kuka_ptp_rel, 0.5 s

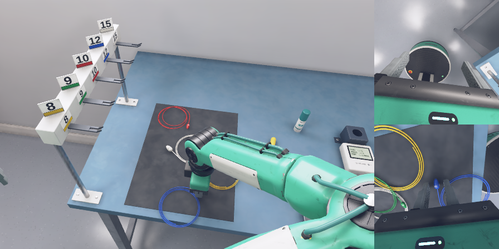R joints 25 129 -48 130 109 -56 138, 296 -539 20, 0 -1 -100, -79 62 -1, 29. L joints 101 16 -84 101 102 -96 86, 500 -25 120, 0 0 -100, 0 -100 0, 110. Torso joints 471. Camera 0 -321 733, 56 -32 -76, -47 -88 2

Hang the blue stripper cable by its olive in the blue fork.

R: PTP_REL {A1 -0.73, A2 -0.79, A3 -0.49, A4 -0.06, A5 -1.18, A6 0.90, A7 0.67}
L: PTP_REL {A1 -0.01, A2 -0.07, A3 -0.02, A4 -0.10, A5 -0.01, A6 -0.01, A7 -0.03}
